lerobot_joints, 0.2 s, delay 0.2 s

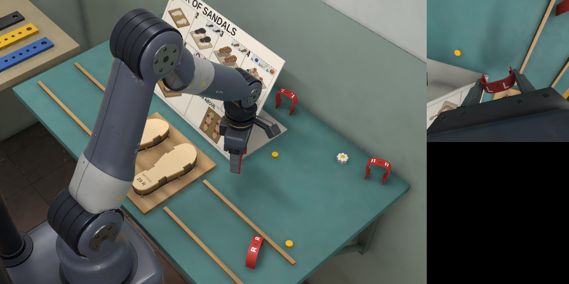R joints -2 34 97 0 48 59, 475 17 86, 1 0 -100, -84 -55 0, 67. Torso joints 481. Base. Camera -180 -645 1176, 44 50 -75, 76 -65 0
{"j1.pos": -2.4, "j2.pos": 34.4, "j3.pos": 96.9, "j4.pos": -0.3, "j5.pos": 48.3, "j6.pos": 59.4, "grip.pos": 61, "t1.pos": 481.2, "forward.pos": 0.0, "left.pos": 0.0, "turn_left.pos": 0.0}

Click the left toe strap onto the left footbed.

{"j1.pos": -19.7, "j2.pos": 31.7, "j3.pos": 101.9, "j4.pos": 0.1, "j5.pos": 46.2, "j6.pos": 46.1, "grip.pos": 52, "t1.pos": 481.2, "forward.pos": -0.1, "left.pos": -0.1, "turn_left.pos": 0.0}
